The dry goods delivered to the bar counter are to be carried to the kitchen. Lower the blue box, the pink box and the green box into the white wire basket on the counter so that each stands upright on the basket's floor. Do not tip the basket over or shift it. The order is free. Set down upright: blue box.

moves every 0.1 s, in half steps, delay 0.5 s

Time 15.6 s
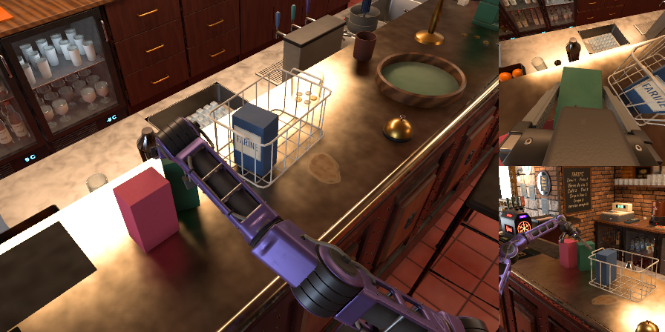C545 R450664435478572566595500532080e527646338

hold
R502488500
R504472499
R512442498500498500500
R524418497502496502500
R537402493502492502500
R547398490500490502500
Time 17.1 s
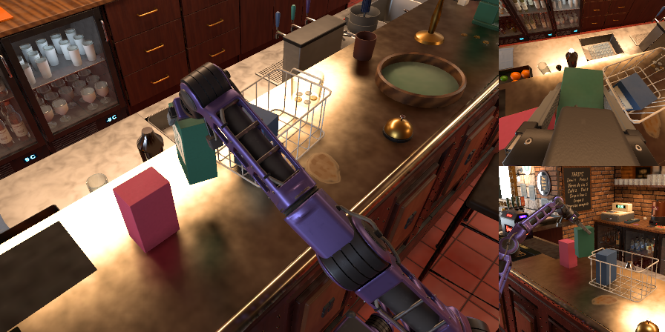C545 R465632433471572563591500542070e541632344

R512488502500498500500
R506494501
hold
hold
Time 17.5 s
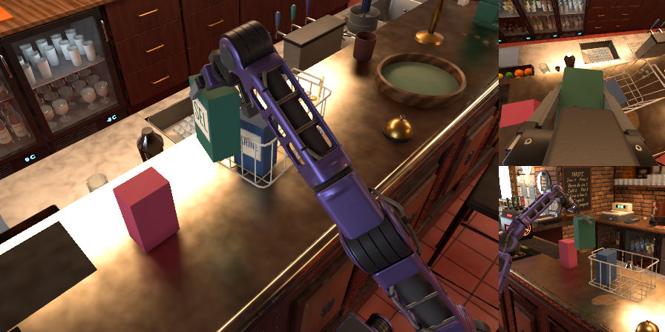C545 R478618436466571562588500548070e548627347

hold
hold
hold
R503496495
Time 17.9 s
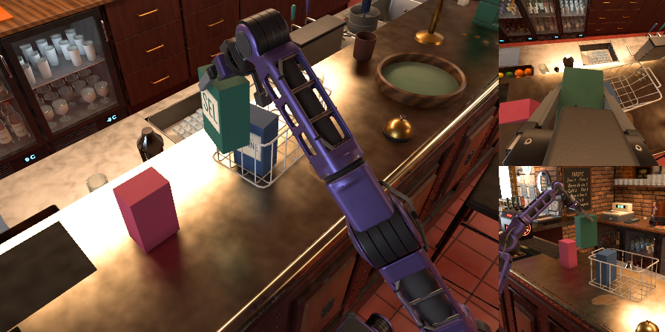C545 R480616437465571562587500549070e549627348

hold
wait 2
R511492505
R522490515500498500500
R543486533500496500500
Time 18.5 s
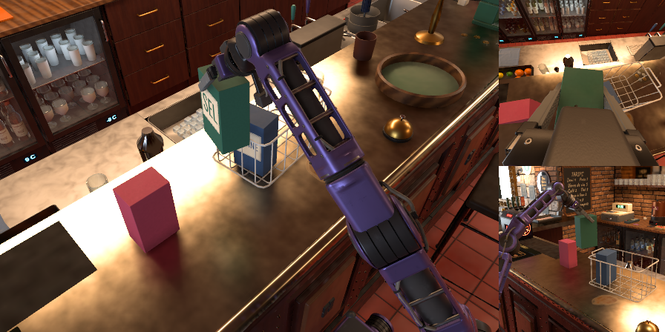C545 R480616437465571562587500549070e549626347

R561484546500494500500
R575484558500494500500
R580484566500494500500
R582488570502492502500
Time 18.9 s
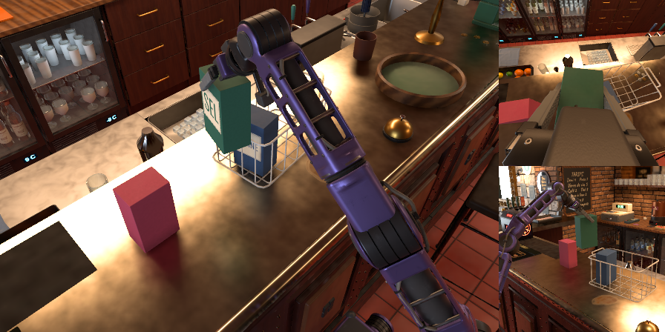C545 R482616438465571561587500550070e550626348

R580490572504492501500
R579496574504492501500
R569506579504492501500
R553520576504494501500
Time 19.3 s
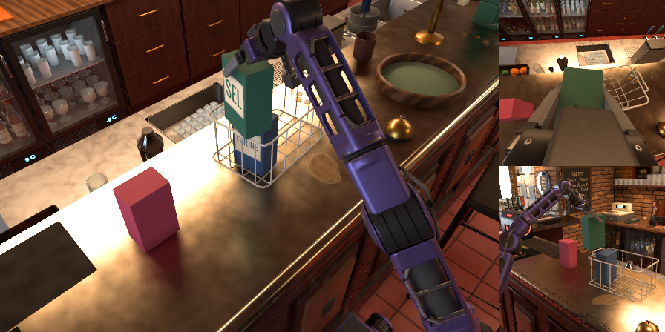C545 R496613451462571559584500554070e557624355

R531530566502494502500e506520544
R502550556500494500500e491526540
R481566551498494498500
R465578539497496496500
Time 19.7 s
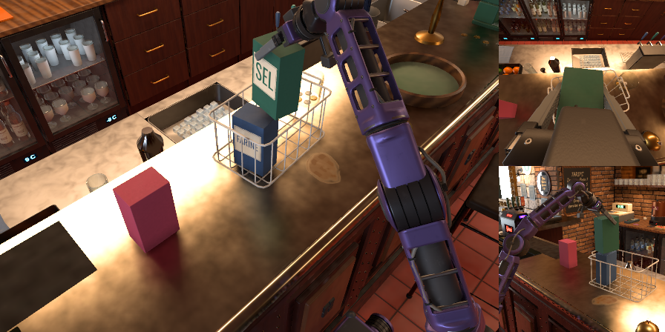C545 R513614468457568559581500559070e565624365

R460584530495496497500
R458586518495496497500
R461586513495498497500
R470578502495498497500
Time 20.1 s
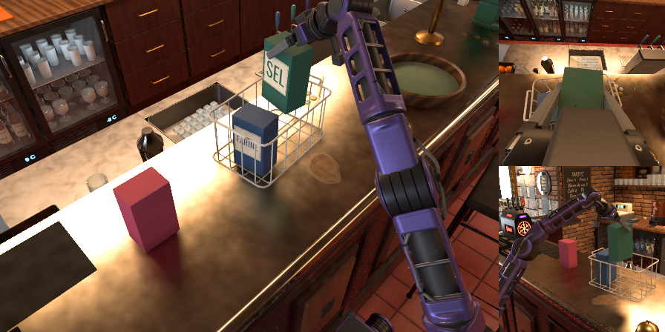C545 R514625482454568557578500563070e564629374

R481570496
R495554497
R501540496
R503530495e488502489
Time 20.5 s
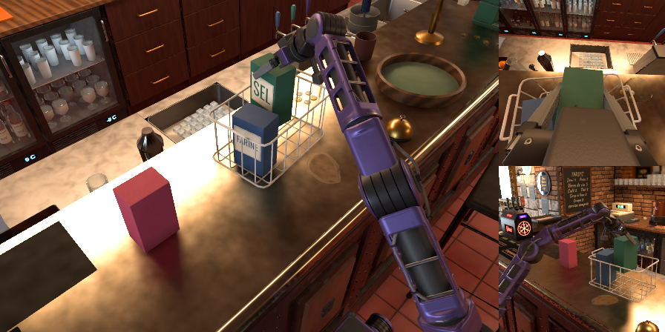C545 R505644488454570554576499565070e558633375

R503524495e489502491
R501514496500500498500e495500497
R502504498
hold
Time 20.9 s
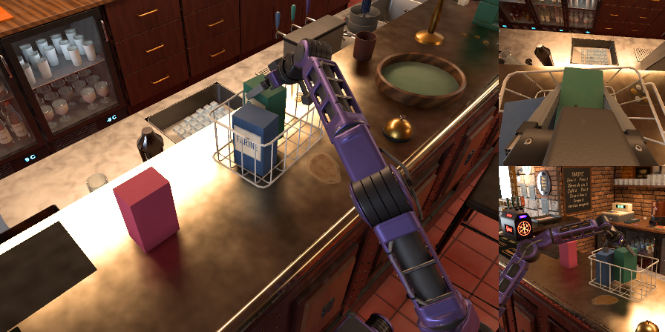C545 R502658488455571553576500565070e555633371

hold
R500504500500500500510
R500502498500500500507
hold
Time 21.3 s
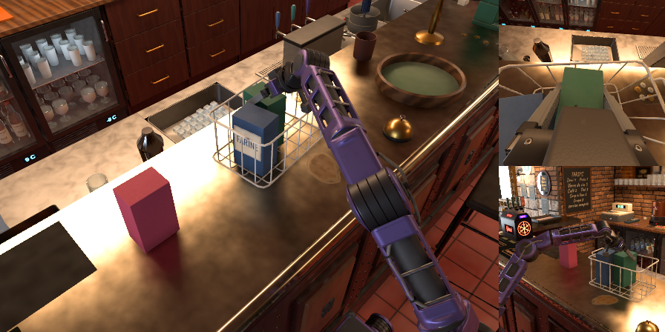C545 R503662487455572553576500565070e554633370

R502498500
R504492497
R507482493
R512466484
R517454479500500500503
